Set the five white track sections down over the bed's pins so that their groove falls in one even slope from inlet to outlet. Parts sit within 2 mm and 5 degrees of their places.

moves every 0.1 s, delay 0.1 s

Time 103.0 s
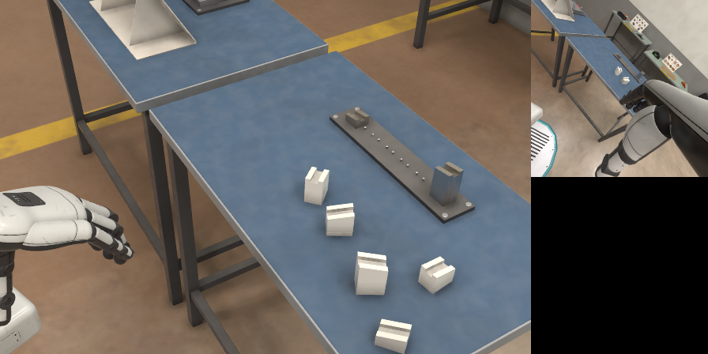C541 R430675399500600499565501576136t521485675i530648677m506649678r482650673l460647646e347617450

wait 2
Ri501500500m501500500r500485502l500497502
Ri503500500m502500500r501441491l502469509
Ri503500500m503500500r502417458l509424494
Rr503431425l510414454
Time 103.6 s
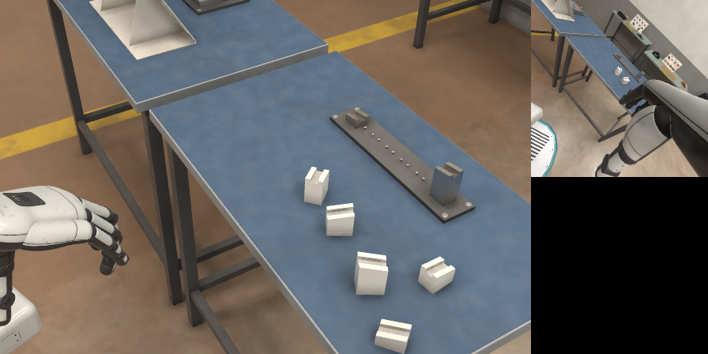C541 R430675399500600499565501576136t521485675i532648677m507649678r483606670l462625654e347617450

Rr502470435l506447436
R500500501r501494467l501487452
Rr501500492l499502479
Rr501500497l501500495
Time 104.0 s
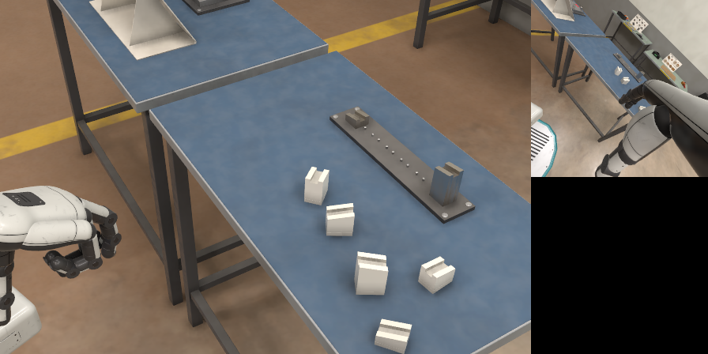C541 R430675399500600499565501576136t521484675i533648677m509649678r485557596l469555591e347617451

Rl501500497 B504499495
Rl501500497 B515497484
Ri501500500l501501498 B529493469
R503500503l501501499 B542490456
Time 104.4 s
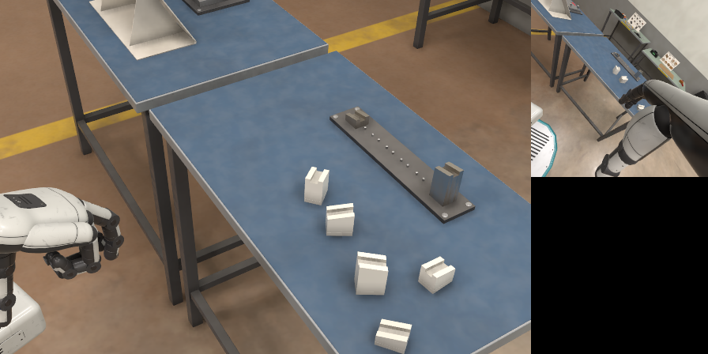C541 R432675398500600500567500574136t521484675i533648677m509649678r486557594l470555585e350617452

B551487447
B554486442
B554485440
B550486445
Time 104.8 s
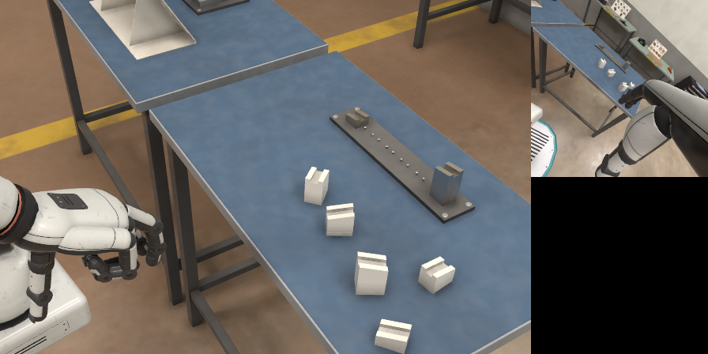C541 R446675398500600499579501562136t521484675i534648677m509649678r486557594l470556585e372617463

B544489452
B532492465
B518496481
hold
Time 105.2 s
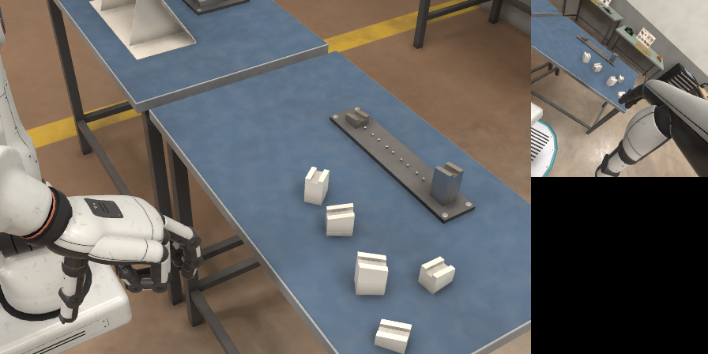C541 R456675395499600500586501551136t521484675i534648677m509649678r486557594l470556585e393617470

hold
hold
hold
hold
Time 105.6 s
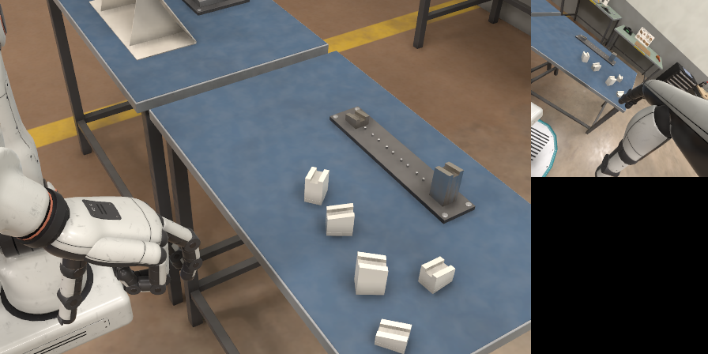C541 R455675394500600500586501551136t521484675i534648677m509649678r486557594l470556585e394617470

R507502504t500505501i500492501m500495500
R516506508t500510501i500486501m500489500
R528510514500502500500t500511501i500487500m500488500
R538514519500504500500t500513500i500489500m500488500
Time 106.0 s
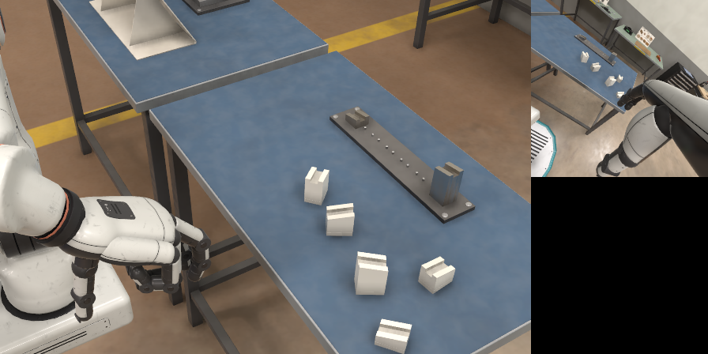C541 R460677397499600500586501550125t522492676i534636678m509641678r486557594l470556585e394617470

R546517524499506499500t500512500i500488500m500488500
R550519527499508498500t500512500i500487500m500488500
R550519528499511497500t500513500i500488500m500488500
R551520529499513497500t500512500i500488500m500488500
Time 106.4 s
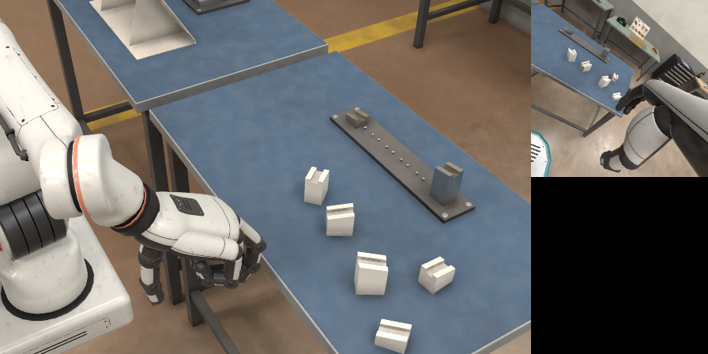C541 R481685407497600500591503541095t522507677i534621678m509626678r486557594l470556585e390617470

R550519529498515497500t500511500i500488500m500488500
R548520529498517496500t500510500i500495500m500488500
R542519528498518496500t500509500i500496500m500495500
R536516525498518496500t500503500m500495500
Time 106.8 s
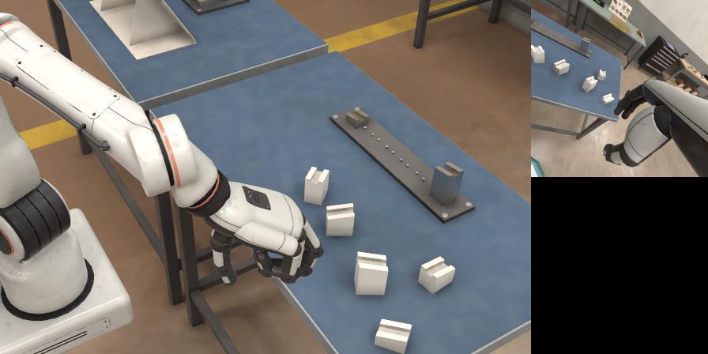C541 R502694419497600498598504518067t522522677i534609678m509610678r486557594l470556585e387617466

R533515523498517496500t500502500
R528513520498516497500t500502500i500498500l500500499
R523512519499516498500t500499500i500499500
R522512518499515498500t500501500i499500500
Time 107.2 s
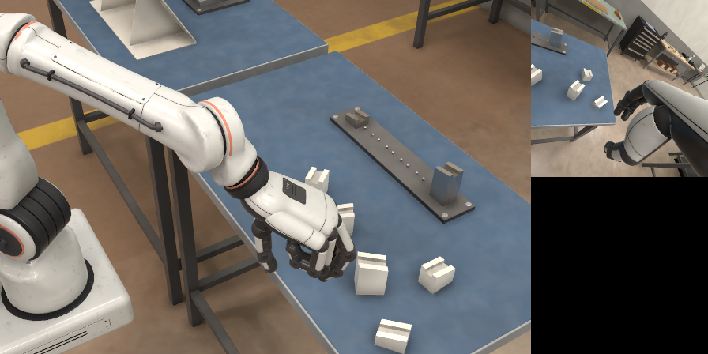C541 R516701428497600496600503493060t522525677i534607678m509607678r486557594l470556585e388616463

R522512518498515498500i500501500
R521511518498516498500
R520510517498516499500
R519511517499516500500
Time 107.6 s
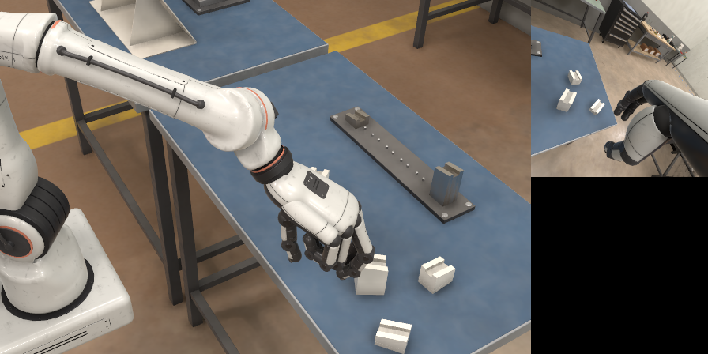C541 R525706436497600495595501469060t522525677i534607678m509607678r486557594l470556584e393616459

R520512519499518500500
R522514522498522500500
R524515523497525500500
R524517525497528501500
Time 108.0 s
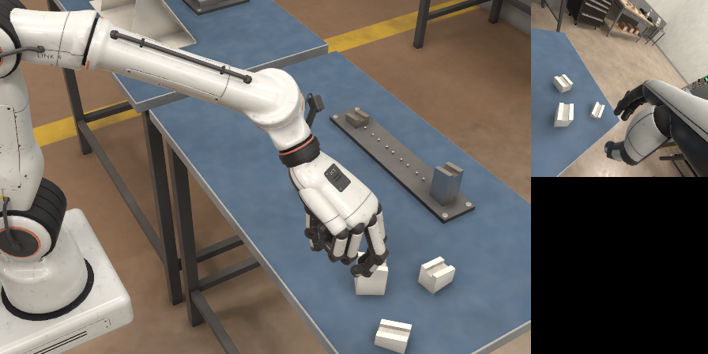C541 R534712444495600494581501441060t522525677i534607678m509607678r486557594l470556584e406616459

R523518526498529502500
R523519526498530502500
R521519525498530502500
R518518524499529502500
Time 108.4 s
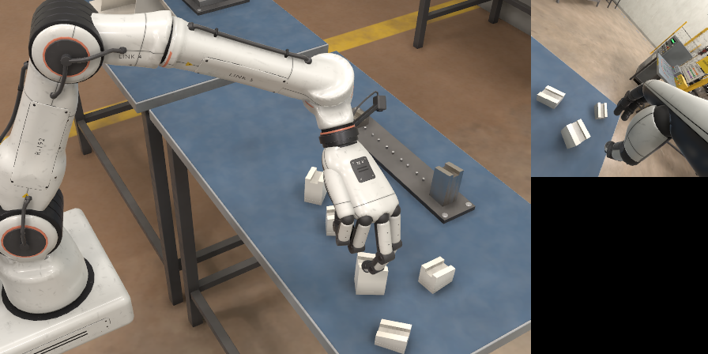C541 R545719455491599494546499411060t522525677i534607678m509607678r486557594l470556584e430622465

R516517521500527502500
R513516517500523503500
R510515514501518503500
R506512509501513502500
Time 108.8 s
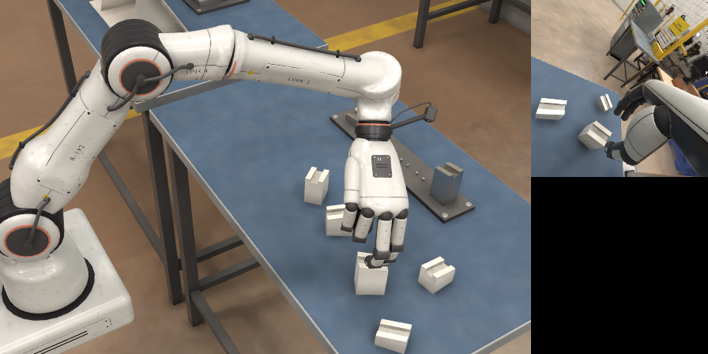C541 R551726464487599497512499401060t522525677i534607678m509607678r486557594l470556584e452635473

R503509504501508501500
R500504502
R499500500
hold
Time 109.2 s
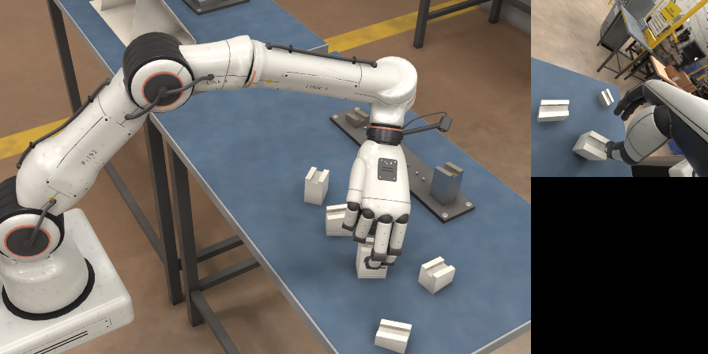C541 R553730467486599500499499400060t522525677i534607678m509607678r486557594l470556584e460642475

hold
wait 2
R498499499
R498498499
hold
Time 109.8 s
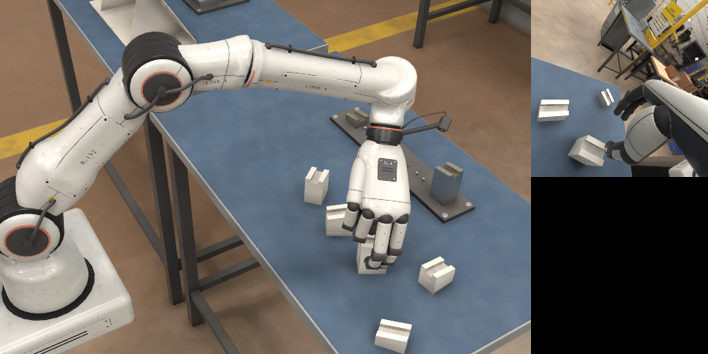C541 R553730466486599500499500400060t522525677i534607678m509607678r486557594l470556584e459642475

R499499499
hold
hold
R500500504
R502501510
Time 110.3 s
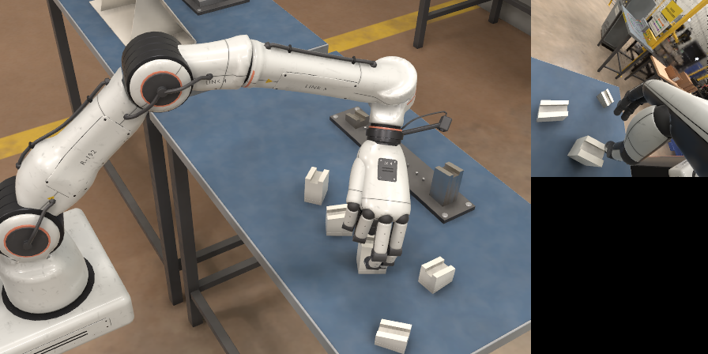C541 R553730466486599500499500400060t522525677i534607678m509607678r486557594l470556584e459642474

R504505518500499500500
R506509525
R505516524500499500500
R503521515
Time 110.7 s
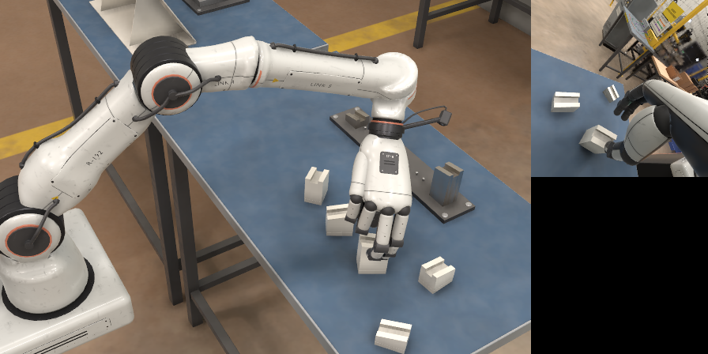C541 R555733475485599500500500400060t522525677i534607678m509607678r486557594l470556584e462645478

R501522507
R500517502i500499500m500499500
R499512500t500506500i500494500m500494500
R499508500t500512500i500488500m500488500
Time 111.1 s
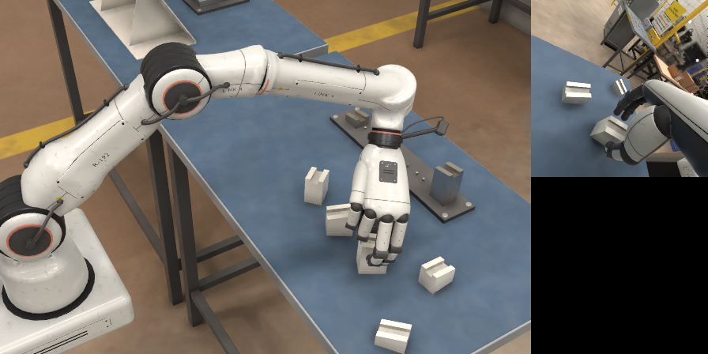C541 R556742478485599499500499400060t522526677i534607678m509606678r486557594l470556584e465650481

R499505500t500512500i500488500m500488500
Rt500510500i500494500m500495500
R499499499t500498500
Rt501510497i499494498m500494497r500500498l500500499
Rt502523493i498488496m500488495r500500496l500500496
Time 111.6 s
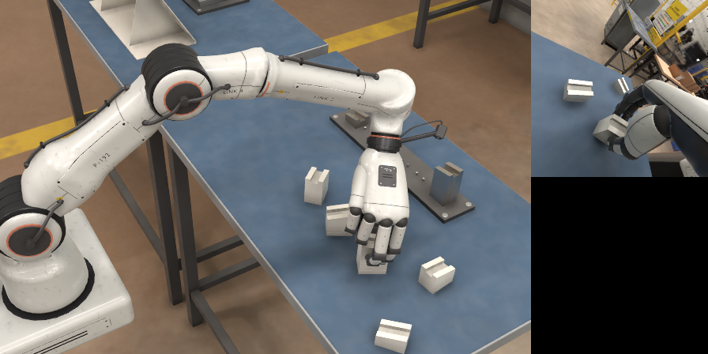C541 R556744478485599500500500400039t522536677i534595678m509596678r486557594l470556584e465650481

Rt503532490i498485495m499485494r500500496l501501496
Rr500500496l501501496
R499493500i498484496m499485495r500500496l501501497
R499485500t502530491r500500496l501501497
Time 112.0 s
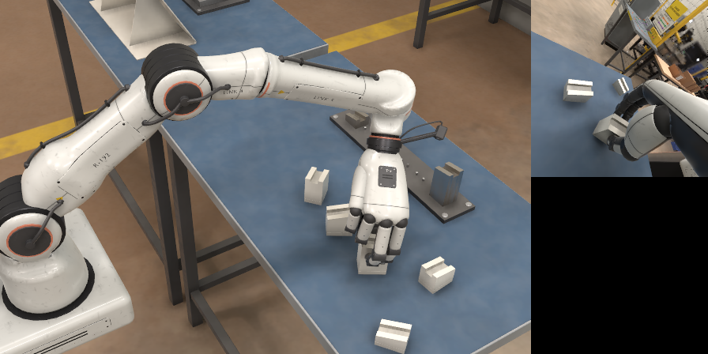C541 R556744478485599500500500400034t522539676i533594677m508594677r486557588l470557579e465650481

R499471500r499501496l500501497
R499458499r499501496l500501497
R501447503500496500500t502529491i498486496m500486495r500501496l500501497
R504444508500492500500t502528492m500487495r500501497l500501497
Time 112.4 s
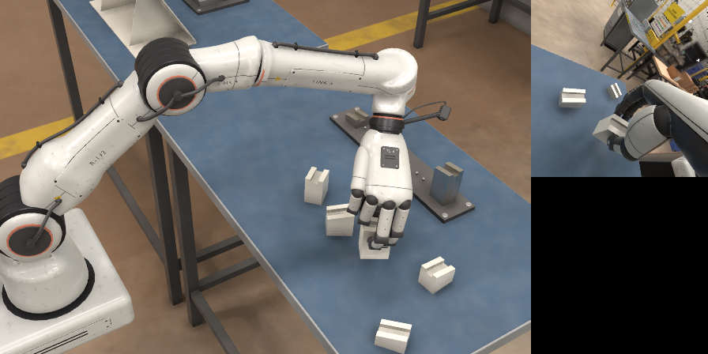C541 R556730478486599500501500400034t522538676i533593678m508593677r486558583l470558575e463647480

R509456517500485500500t502527492i499487496r500502497l500501497
R514477525500476500500t502526493
R516491532500470500500m499488496r499502499
R517496533500469499500t501525493i498488497r499502499
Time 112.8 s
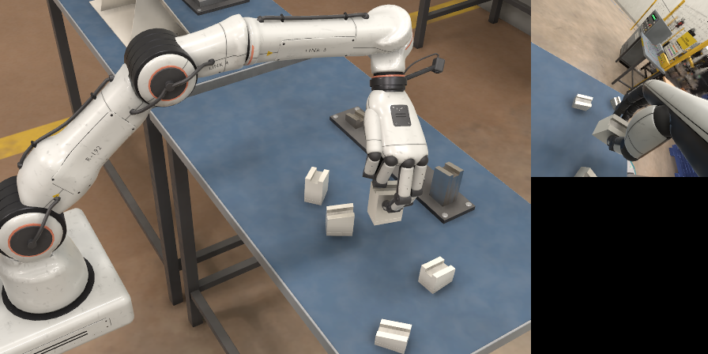C541 R561715487486599496529500404034t522538676i534593678m509593677r486559580l469559572e460644482

R517498533501469499500
R517499533501469499500
R517499532501469498500
R517498532502469498500t502524493
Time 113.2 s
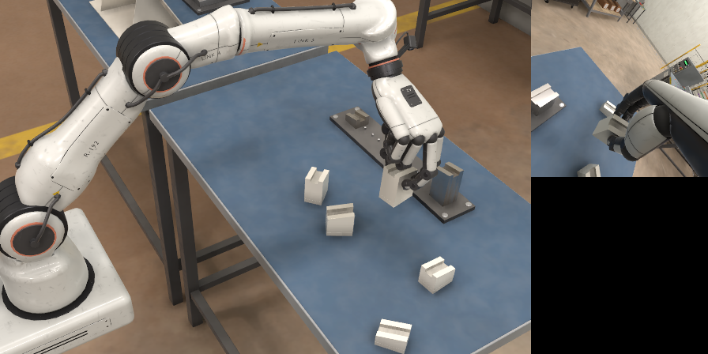C541 R569715501488599489570501428034t521538676i533594678m508594678r486561579l469559572e456642485

R517498532502470498500
R517499532502469498500
R517499532502469498500m500489496
R517498531502470498500
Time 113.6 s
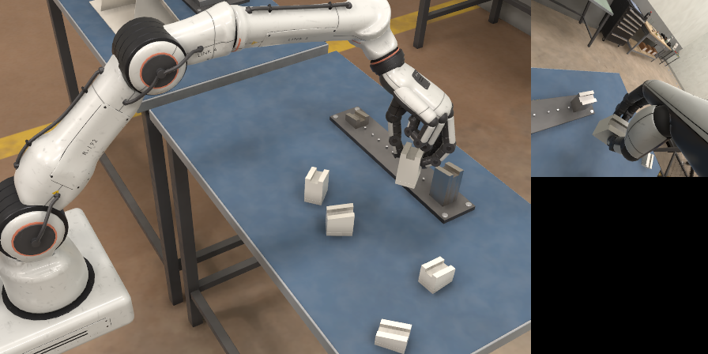C541 R577715515493599485595501468034t521538676i533594678m508593678r486561579l469559572e455641486

R517498532503469498500
R518499532503469499500
R518499530503469499500
R518500531503469499500
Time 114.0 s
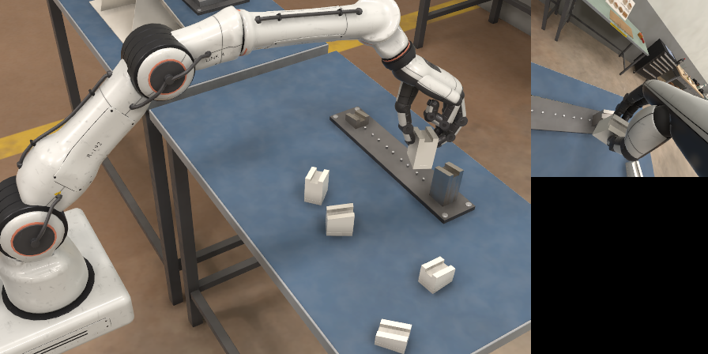C541 R585715529500599484599502515034t521538676i533594678m509594678r486561579l469559572e458644486

R515510527503474498500
R512528520502480498500
R508539511502488499500
R503538504
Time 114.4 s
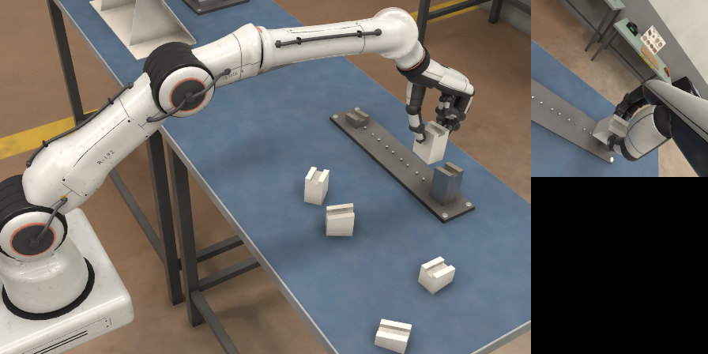C541 R592723540506599485587502549034t521538676i533594678m509594678r486561579l469559572e465654488

R500529500
R499519499502500499500
R499511499
hold
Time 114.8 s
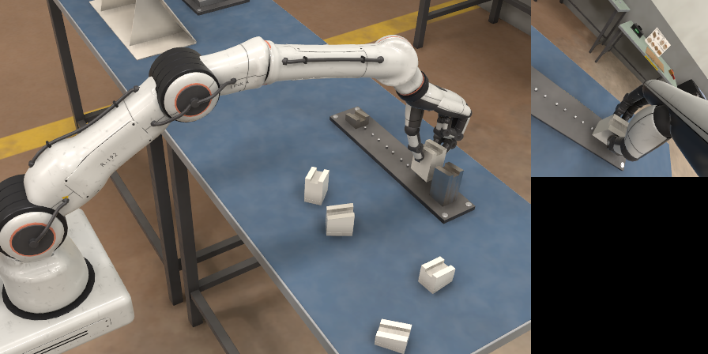C541 R593735540506599487586501551034t521538676i533594678m509594678r486561579l469559572e467656488

hold
hold
R501501497
R503504495500500499500
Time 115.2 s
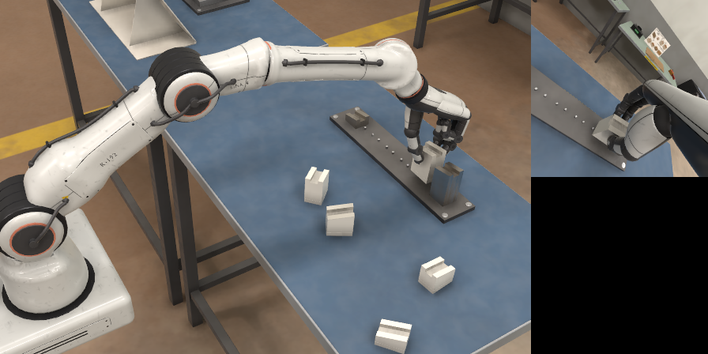C541 R593736540507599488586501551034t521538676i533594678m509594678r486561579l469559572e467656487

R503506494
R501504495499500499500
R501502497
R500502499500500499500
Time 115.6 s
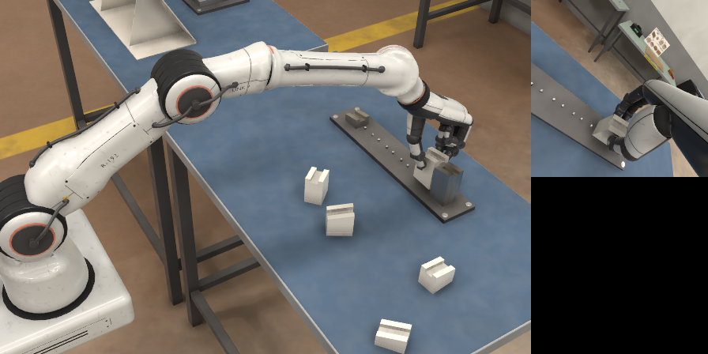C541 R594738538508599487586500551034t521538676i533593678m509594678r486561579l469559572e468657487

R499503499
R499504499t501521494i499490497
R499504500t500518496i499491498m500491497
R499505500t500515496i500493498m500492497
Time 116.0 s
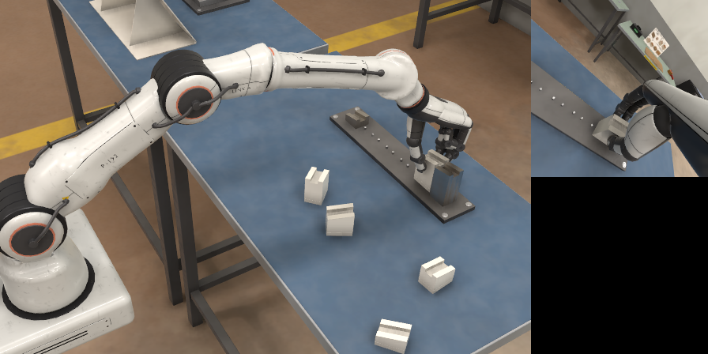C541 R594740538508599487586499551034t521538676i533594678m509594678r486561579l469559572e468657487

Rt500514497m500493498
R499500499t500513497i500494499m500494498
Rt500512497i499495499
hold
Rt500509498i499496499m499496499
R499499500t500503500i500499500m500499500
R500498500t500499500i501500500m500501500
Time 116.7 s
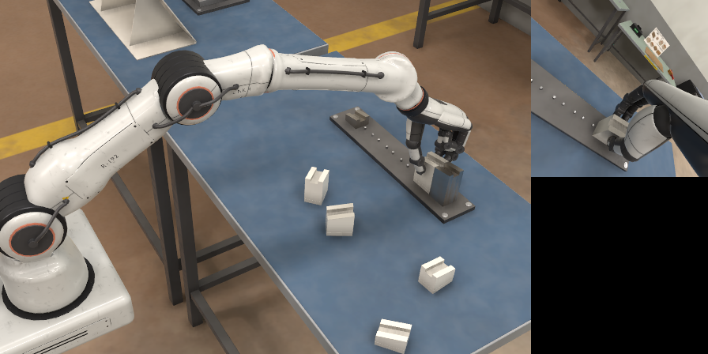C541 R594741538508599487586499551036t521537676i534594678m509594678r486561579l469559572e468657487

Rt500499500i500501500
Rt500499500i500502500m500502500
Rt500499500i500503500m500503500
Rt500495500i500507500m500507500r500499502l500499502
Rt500489500i500511500m500511500r500496505
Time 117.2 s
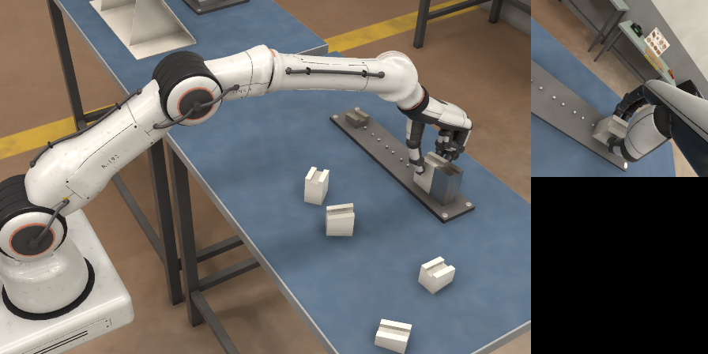C541 R594741539508599487586500551041t521534677i534596678m509596678r486561579l469559572e468658487

R499499500t500491500r500497509l501497507
Rt500496500r500499506l501498504
Rr500500504l501498507
R499497499r500500503l501499506
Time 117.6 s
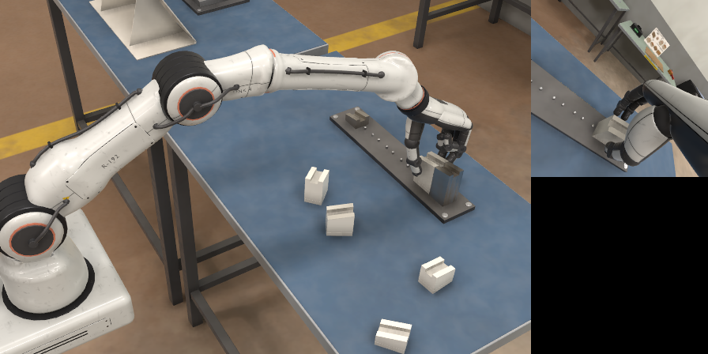C541 R594741539508599487586499551061t521525677i534606678m509607678r486557587l469556578e468658487

R499491499r500500503
R498484499r500500503
R491475499500503500500r500500503l500500501
R481470498500507500500
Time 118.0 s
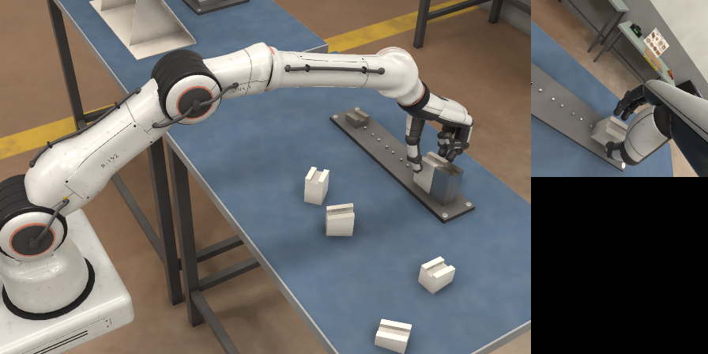C541 R594738539509599487586499551060t521525677i534607678m509607678r486557591l470555584e468657487

R468475497500512500500r500500502
R457487495500516501500
R452496495499518501500
R452498495499519501500
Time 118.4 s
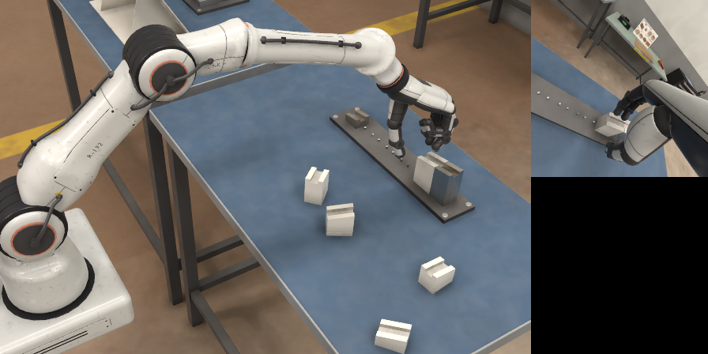C541 R582729537506599487594499535060t521525677i534607678m509607678r486557594l469555584e456643486

R452499495499519501500
R452500494499518502500
R452500494498518502500
R453501494498518502500
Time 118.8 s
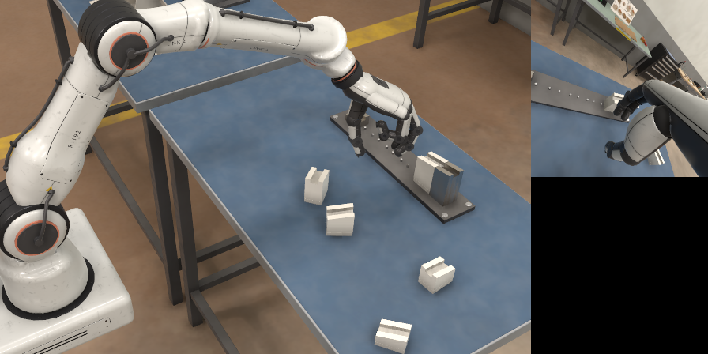C541 R561728535503599487600498508060t521525677i534607678m509607678r486557594l469555584e442632485

R453502495499518502500
R454504495499518502500
R460508495499515502500
R469511496499512502500
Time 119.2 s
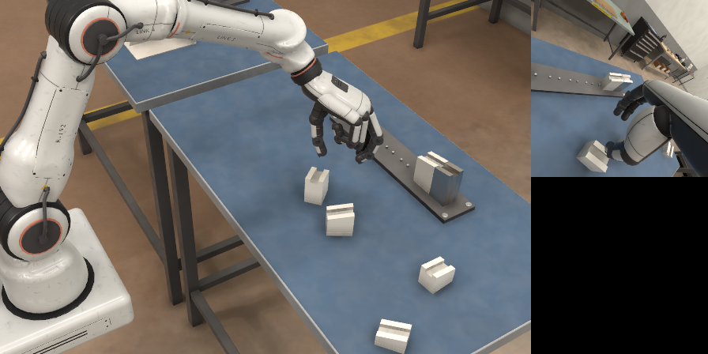C541 R541729533499599487598499480060t521525677i534607678m509607678r486557594l469555584e431626484

R481512497499507502500
R491510498499503501500
R496506498
R498502499
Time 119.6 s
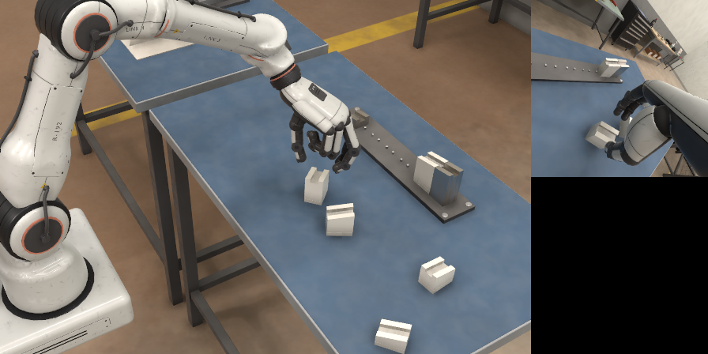C541 R532734532497599487595499469060t521525677i534607678m509607678r486557594l469555584e429625485

hold
hold
R499504499
R499510500
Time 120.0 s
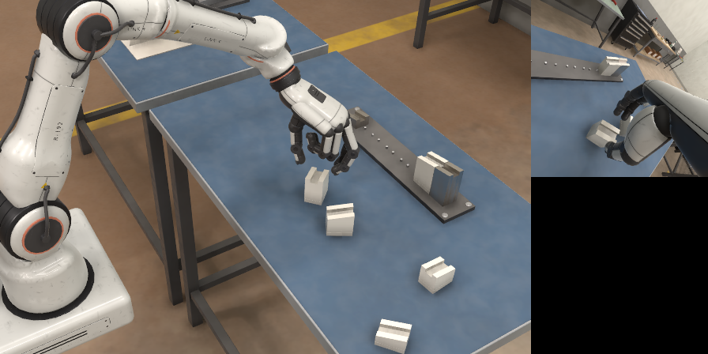C541 R531734532496599486595499469060t521525677i534607678m509607678r486557594l469555584e429626485

R499517500500500501500
R500520500
R500518499
R499514499t500503500i500497500m500497500
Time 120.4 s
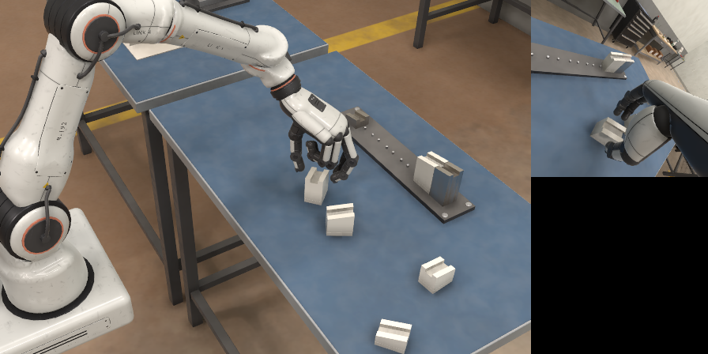C541 R531740533495599486595500469060t521525677i534607678m509607678r486557594l469555584e432627487

R499509499t500509500i500491500m500492500
R499506499t500512500i500488500m500488500
R499502499t500511500i500488500m500488500
Rt500504500i500494500m500495500
